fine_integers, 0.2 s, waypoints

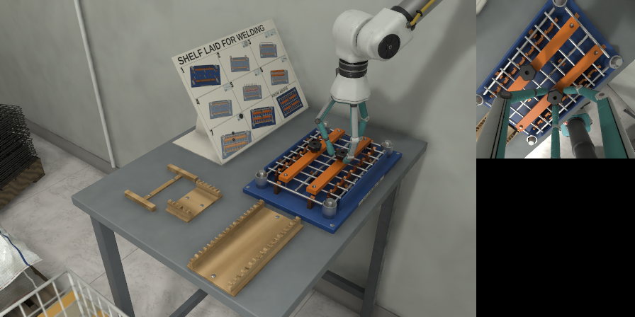R 100 -569 77, -1 0 -100, -76 65 0, 39, tips 0 -26 199, 22 13 200, -23 13 199. Base. Camera 551 217 640, -20 -81 -55, -97 26 -3
9978,-56935,7699,13150,-28462,-34,3883,0,-2571,19920,2241,1270,19988,-2267,1271,19943,0,0,0

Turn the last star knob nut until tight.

9954,-56903,7702,14925,-27607,-12,3772,0,-2524,19891,2167,1220,19981,-2241,1323,19938,2,61,-1
